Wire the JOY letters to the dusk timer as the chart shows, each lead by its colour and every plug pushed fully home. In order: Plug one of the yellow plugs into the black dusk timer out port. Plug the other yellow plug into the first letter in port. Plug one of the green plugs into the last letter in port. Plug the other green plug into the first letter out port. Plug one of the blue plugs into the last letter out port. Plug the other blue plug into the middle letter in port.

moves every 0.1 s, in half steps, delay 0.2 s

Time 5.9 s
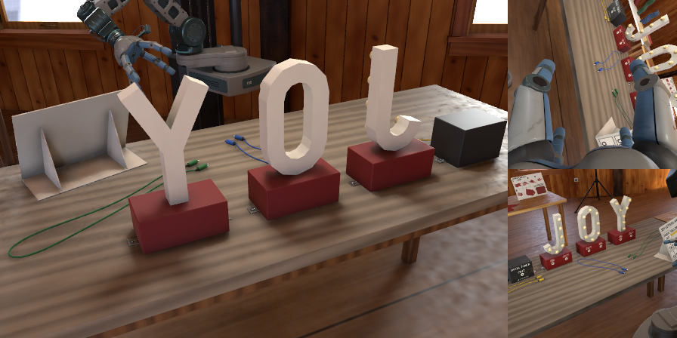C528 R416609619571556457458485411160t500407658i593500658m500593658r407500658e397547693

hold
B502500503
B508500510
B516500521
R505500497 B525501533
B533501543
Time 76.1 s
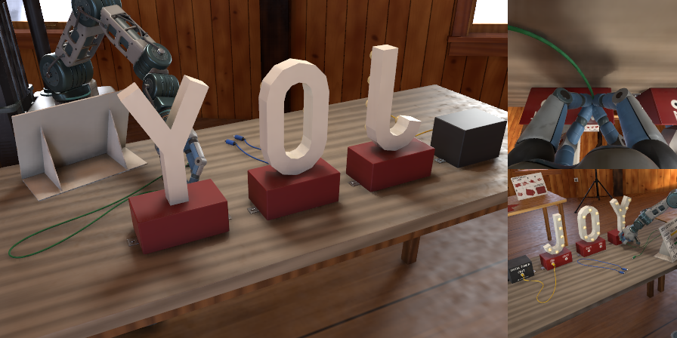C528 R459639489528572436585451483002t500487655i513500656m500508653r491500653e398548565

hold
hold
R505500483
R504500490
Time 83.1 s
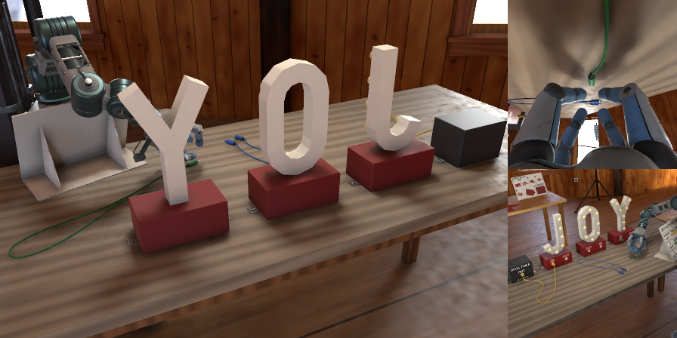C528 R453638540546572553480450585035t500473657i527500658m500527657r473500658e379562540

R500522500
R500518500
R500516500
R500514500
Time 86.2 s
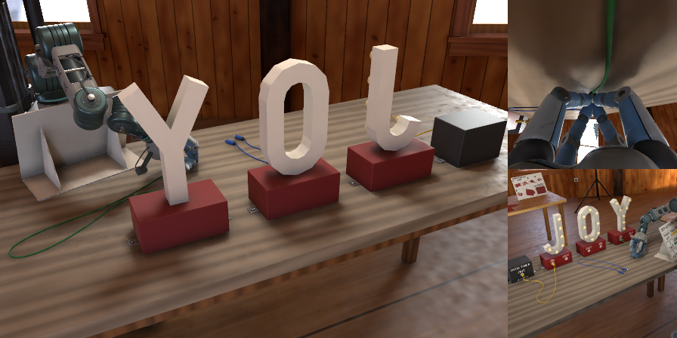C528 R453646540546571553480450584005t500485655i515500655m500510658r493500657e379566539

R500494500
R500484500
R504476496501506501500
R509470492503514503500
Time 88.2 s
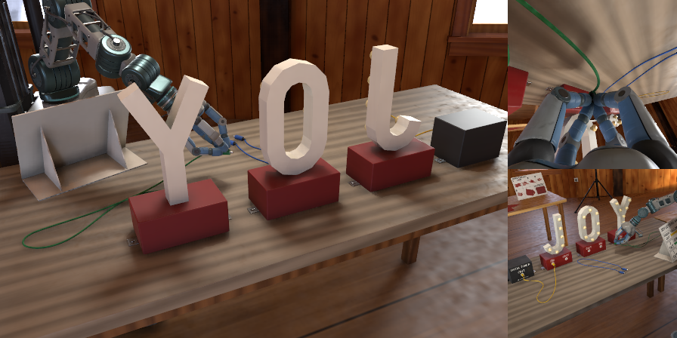C528 R477627517569572495565441548005t500485655i515500655m500509657r494500657e382546557

Ri484500491m500478486r521500486 B501500501
B507500509
B519500524
R507500504 B532501543
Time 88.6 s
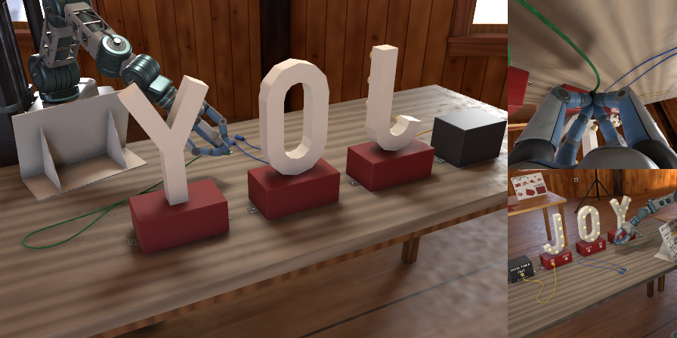C528 R477627517569572494565441548006t500485655i515500655m500510658r493500657e382546557

B542502558
R506500506t500511494i482500489m500475483r524500484 B549503567
R500500503t500510495i484500491m500477485r522500486 B553504570
B553504569
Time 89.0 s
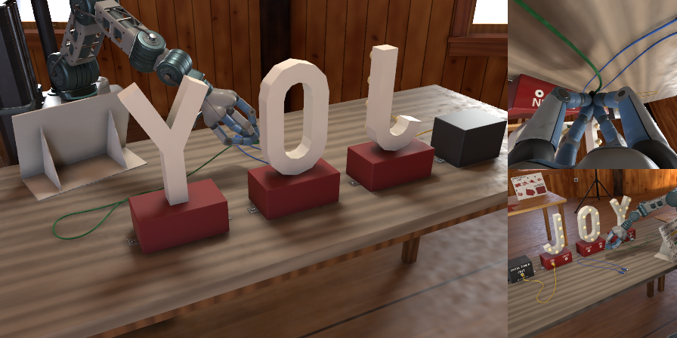C528 R500627536570572502559441555006t500485655i515500655m500510658r493500657e401546566

B549503561
B541503550
R497498495 B530502537
B516501519
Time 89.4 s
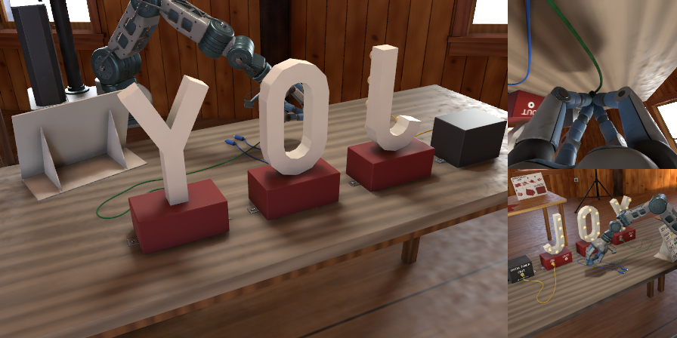C528 R537627578568572515547442566006t500485655i515500655m500510658r493500657e434546587

R496498493t500511494i482500489m500475483r524500483 B508501499
R494498492t500510495i484500491m500477486r522500486 B513501482
B527500465
R504502503 B540499449
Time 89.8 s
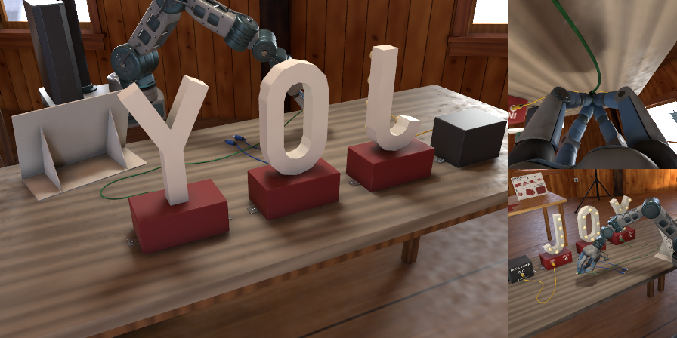C528 R548627594566572520543442569006t500485655i515500655m500510658r493500657e445546596

Rm500477485 B549498438
R500500496 B554497432
B555497430
B552497435
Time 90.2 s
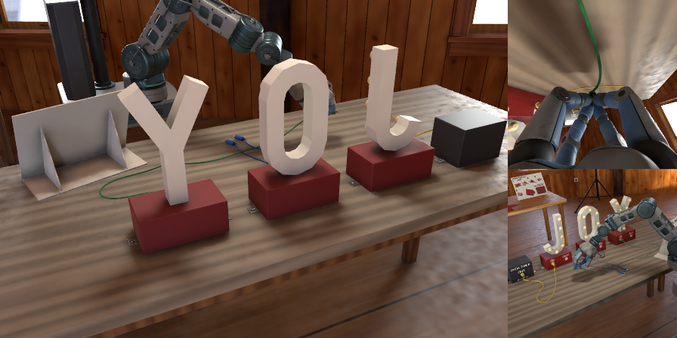C528 R553627581568572513550442564006t500485655i515500655m500510658r493500657e452546594

B545498444
B535498456
R499498501 B522499473
R499498501
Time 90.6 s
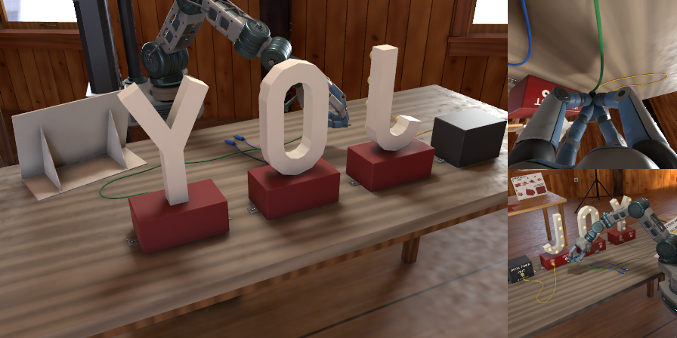C528 R558627554569572498562442552006t500485655i515500655m500510658r493500657e461546590

R499498504
hold
R501500501
hold
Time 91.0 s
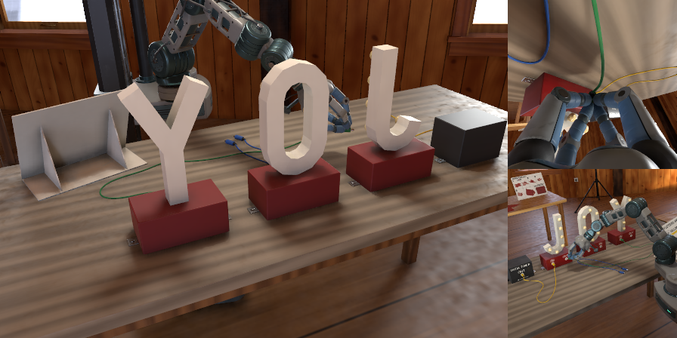C528 R558627548569572495565441549006t500485655i515500655m500510658r493500657e463546588

hold
hold
R505498494499510501500
R512494487499522501500
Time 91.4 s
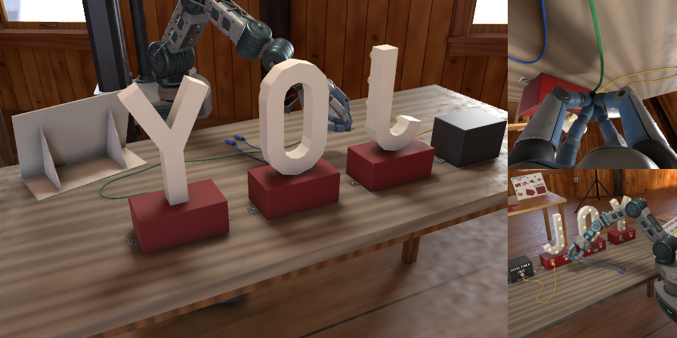C528 R559627549569572495565441549006t500485655i515500655m500510658r493500657e464546589

R520490483496534502500t500511494i482500489m500475483r524500484
R522490479494542503500
R520490478493552505500
R516492479492558506500t500514492i478500486m500471480r528500480
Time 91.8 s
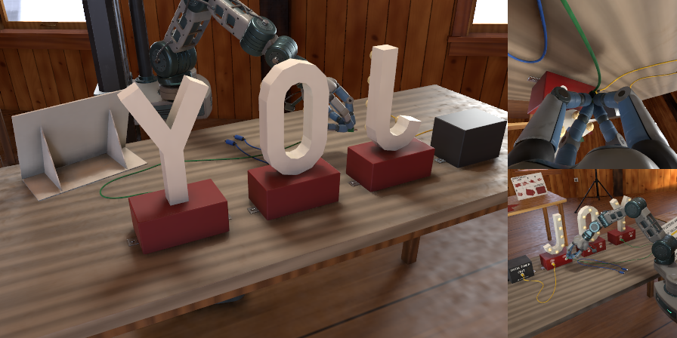C528 R561626546567572484571442540006t500485655i515500655m500510658r493500657e466545592

R511494485489560506500t500517490i474500482m500467475r532500475
R504496490488558508500t500520488i470500479m500463471r535500471
R497496497490554508500t500523485i466500474m500460466r538500466
R493498502492548506500t500525483i463500470m500457461r541500462
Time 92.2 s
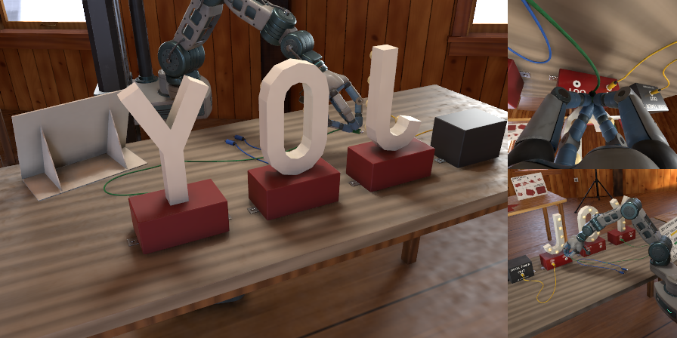C528 R564625541553573457584446513006t500485655i515500655m500510658r493500657e475542602

R492500503492536503500
R492502503494526503500
R493500502496516502500t500523485i465500473m500459465r538500466
Rt500520487i469500477m500463469r535500470
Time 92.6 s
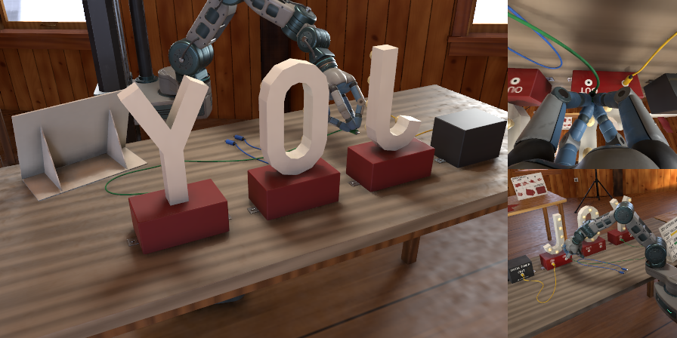C528 R562624540533572439585450488006t500485655i515500655m500510657r494500656e486544610

Rt500515491i476500484m500469477r528500478
Rt500510495i484500491m500477485r521500486
Rr520500486
hold
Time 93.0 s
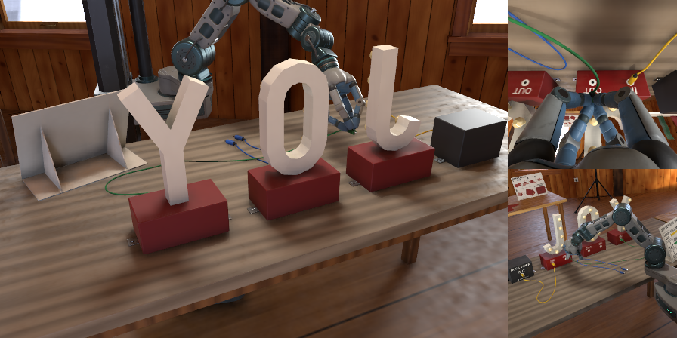C528 R561624540529571435585450483006t500485655i515500655m500510657r494500656e489544611

hold
R503514497503500503500
R504530493506502503500
R506542487506502503500
R505546486506502503500
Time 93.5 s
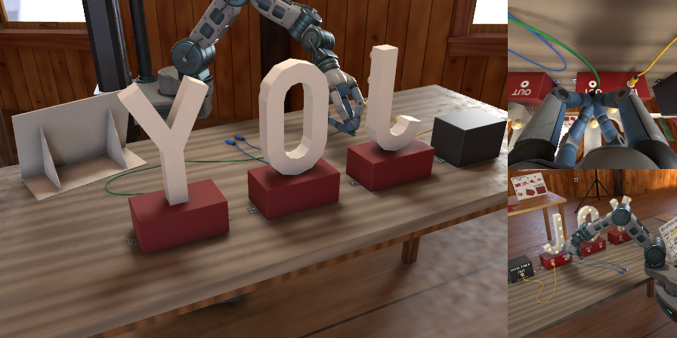C528 R562626540528572436585451482006t500485655i515500655m500510658r493500657e489545611

R508542485506502503500
R509536484506502503500
R508522485504502501500
R505512488
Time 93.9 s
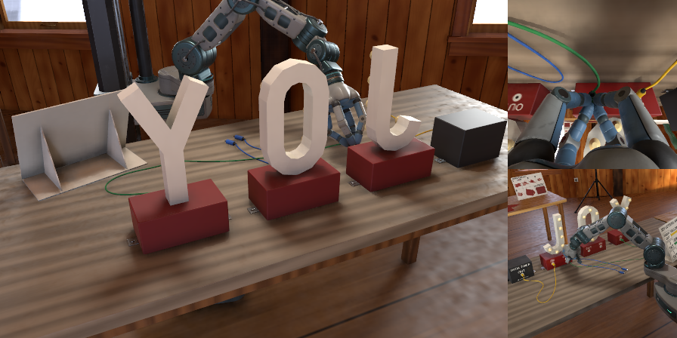C528 R563635537525575439586454478006t500485655i515500655m500510658r493500657e494550608

R501504493
hold
hold
hold
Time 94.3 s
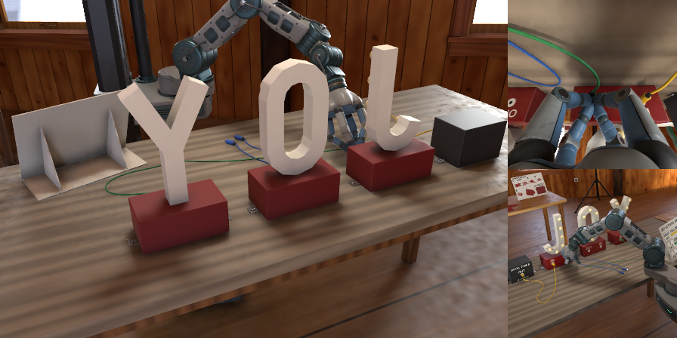C528 R564638535524576440586454477006t500485655i515500655m500510658r493500657e496553606

hold
R501500499
R503500497
R503500494
hold
R501498496
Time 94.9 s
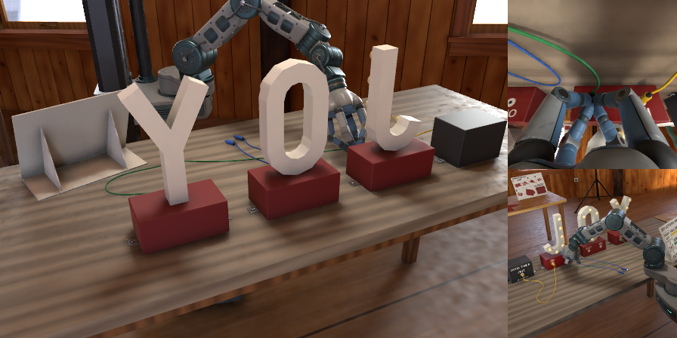C528 R564638535524576440586454477006t500485655i515500655m500510658r493500657e496553606

R501500496
R503500494
R503500494t500513493i480500487m500473481r525500482
R503500494t500516491i476500484m500469477r529500478
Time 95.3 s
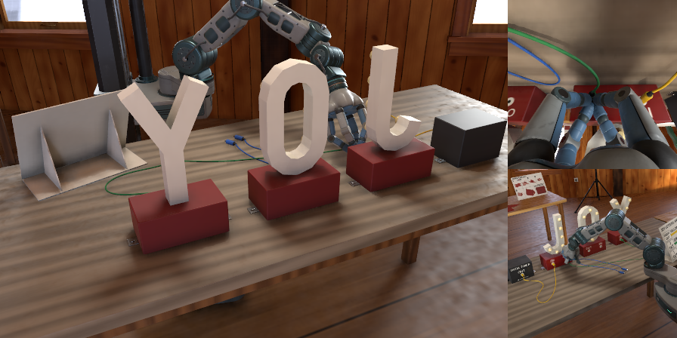C528 R564638534524576440586454477006t500485655i515500655m500510658r493500657e497553605

R502500491t500519489i472500481m500465473r533500474
R502498491t500521486i468500476m500461468r536500469
R502498491t500524484i465500473m500458464r539500465
R501498490t500525483i463500470m500457461r540500462
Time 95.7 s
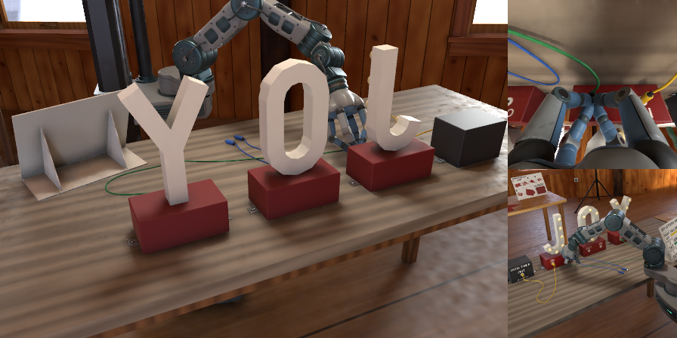C528 R565638533524576440586455477006t500485655i515500655m500510658r494500656e497554605

R502498489
R504498487r540500463
R502498486
R502498483
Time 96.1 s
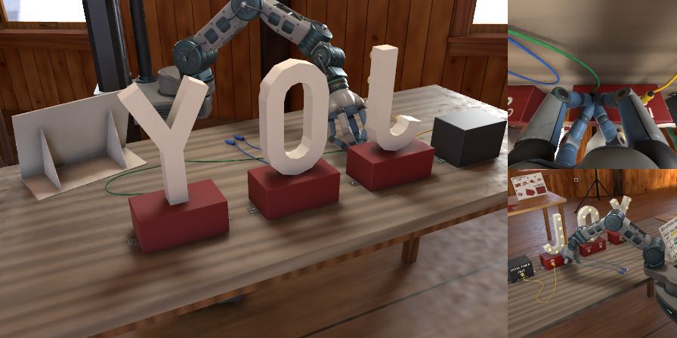C528 R565638533524577440586455477006t500485655i515500655m500510657r495500656e497554605

R503498481
R505496480
R505498480
R503498479
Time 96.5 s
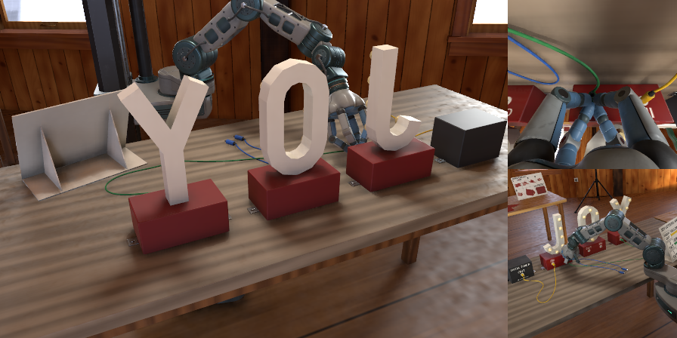C528 R565638532524577441586455477006t500485655i515500655m500510657r495500656e497554604

R503498476
R504498474
R504498471
hold
hold
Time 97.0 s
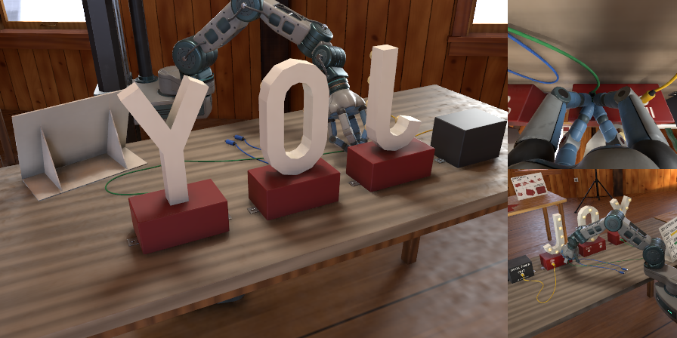C528 R565638532524577441587456477005t500485655i515500655m500509657r495500656e497555604

R505498480
R502500489e497506497
R501500496e494502500
R500500503
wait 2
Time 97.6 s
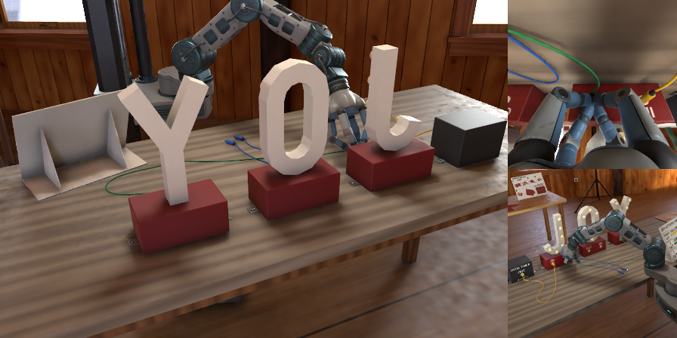C528 R565638532524576440586455477005t500485655i515500655m500510657r495500656e497555604

R501498496
R502498491i464500471m500458463r539500464
R502496491t500518489i471500481m500468475r529500476
R502496491t500506498i489500495m500490492r506500493
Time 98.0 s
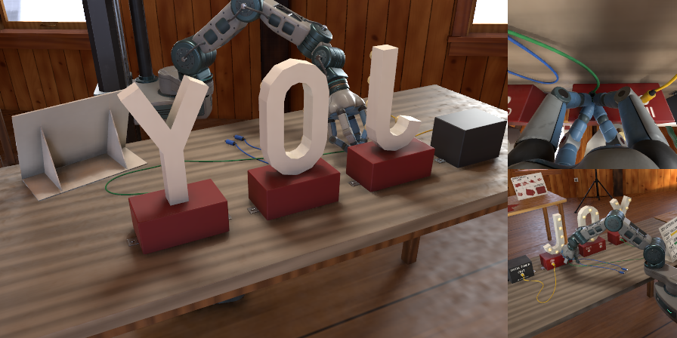C528 R565638532524576440586454477005t500485655i515500655m500510657r495500656e497555604

Rt500496502i503500502m500508500r488500501
R501496490t500495503i505500503m500510501r487500502
Rt500494503i506500503
Ri505500502m500511503r490500502
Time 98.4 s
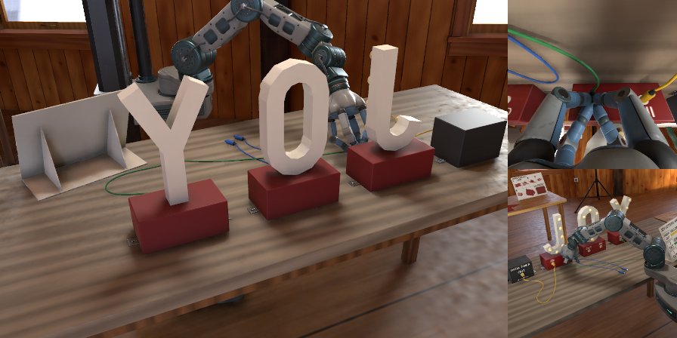C528 R565638532524576440586455477009t500483656i516500656m500511655r489500656e497555604

R503498494t500497501i504500501m500512504r489500503
R501498496m500513505r488500504
R501498499t500501500i499500500m500514506r488500505
R501498499t500502499m500515505r488500505
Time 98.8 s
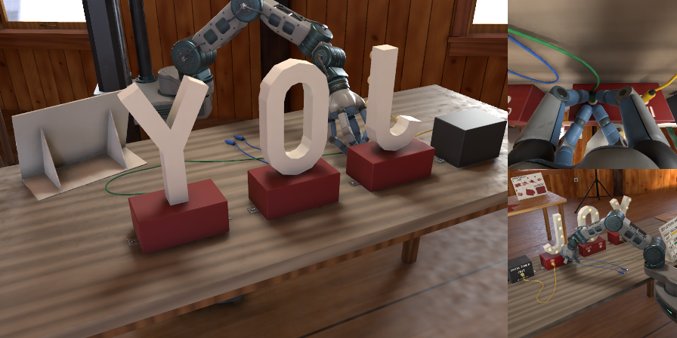C528 R565638532524576440586455477016t500478658i522500658m500513654r486500654e497555604

R500496500i498500499m500515505r488500504
R499494501t500496499i505500499m500520504r482500504
R495490509t500492499i507500499m500522503r481500503
R492484515t500494500i506500500m500521503r482500502
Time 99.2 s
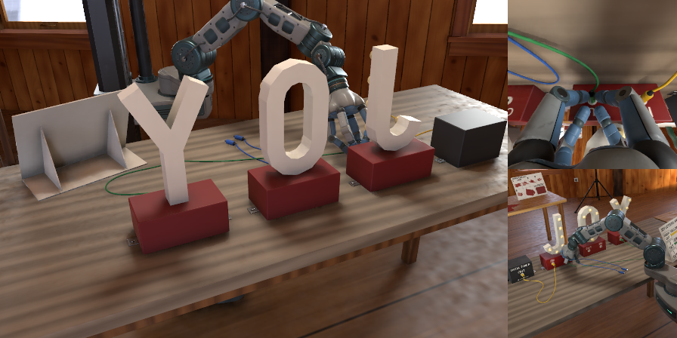C528 R565637533524576440586455477021t500480658i520500658m500519656r480500657e497554605

R491474522m500516502
R490464526r495500500
R489456527m500500501r507500499
R489452527m500490499r510500499
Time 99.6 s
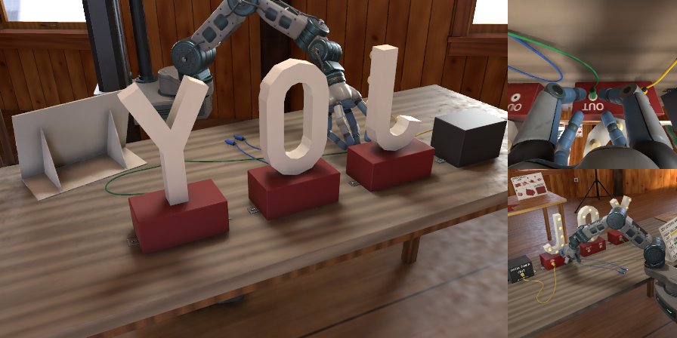C528 R563633537524576440586454477047t500473657i527500657m500539659r462500659e494551607

R491458522m500487498r509500499
R494468516r505500499
R498482509
hold
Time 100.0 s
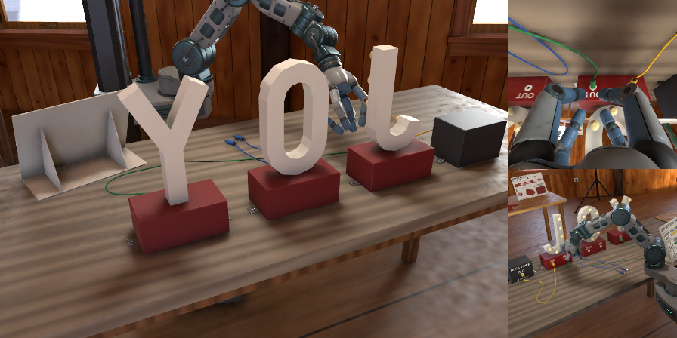C528 R561624542525576440586454477039t500473657i527500657m500531658r471500658e490545611

Rr501500500
Rm500499500
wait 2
R501516496499500499500
R504534493497498497500t500504500i496500500m500496500r504500500
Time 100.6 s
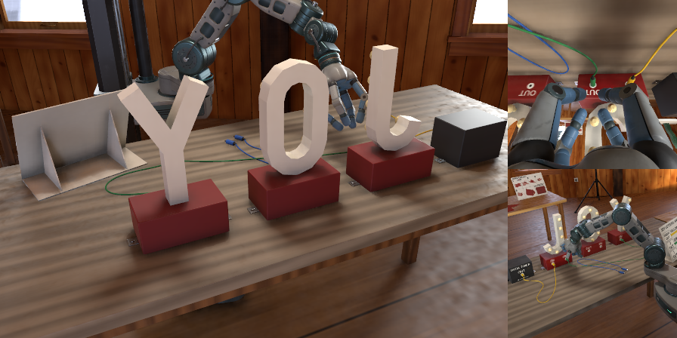C528 R561623543524576440586454477036t500473657i527500657m500528658r473500658e489544612

R506548484496496499500t500505498i493500497m500492497r508500497
R508552480494496497500t500503500i497500500m500496500r504500500
R509552478494498497500t500506497i491500496m500491496r509500496
R508546480494498497500t500500501i501500501m500501501r499500501
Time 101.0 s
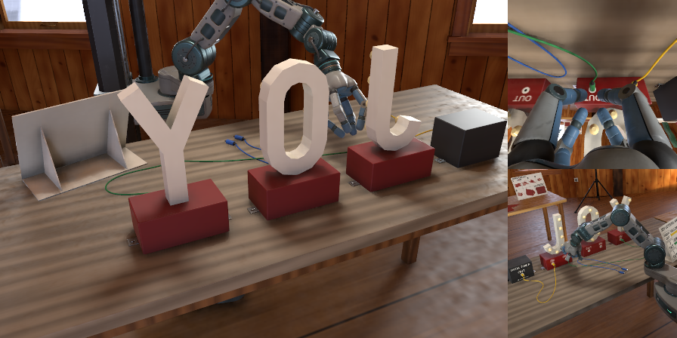C528 R562629541526575439586453479029t500476657i524500657m500524657r476500657e491546610

R506534484494498497500t500504498i494500497m500493497r507500497
R504522490t500497502i504500502m500504502r496500502
R503510494499498499500t500498501
Ri505500503
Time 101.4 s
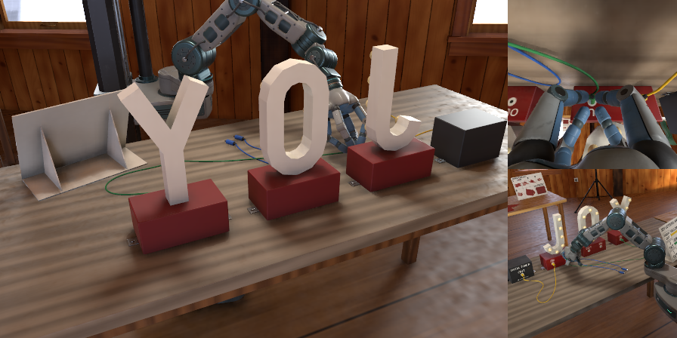C528 R563638537528572436585451482021t500479656i520500655m500519656r481500656e495552607

hold
Ri503500502
Rt500510500i491500500m500490500r510500500
Rt500504498i493500497m500493497r507500497
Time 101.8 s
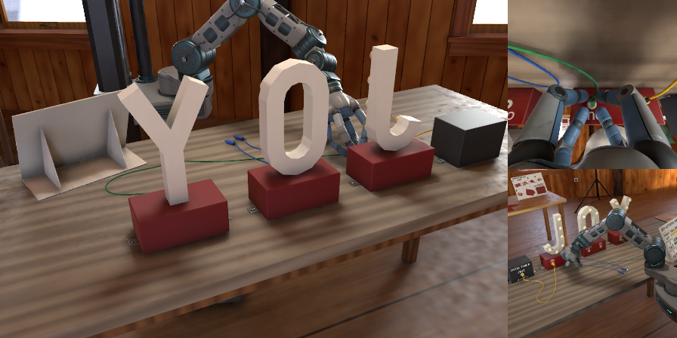C528 R564640536529571436585450483026t500477657i522500657m500522657r478500657e496552607

Rt500503500i495500500m500497500r503500500
R500500500i495500500m500496501r504500501
Rt500498501i496500501m500499502r502500502
Ri495500500m500497501r503500501
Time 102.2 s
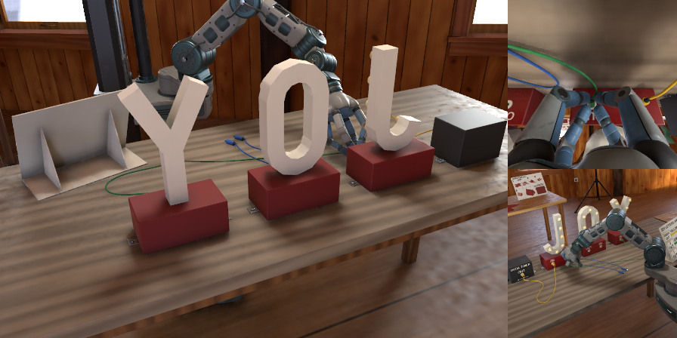C528 R564640536529571436585450483015t500482656i518500657m500516656r484500656e496552607

Rt500508496i488500493m500490494r510500494
Rt500517492i478500486m500480487r520500487
Ri479500487m500481488
Rt500510495i484500491m500488493r513500492
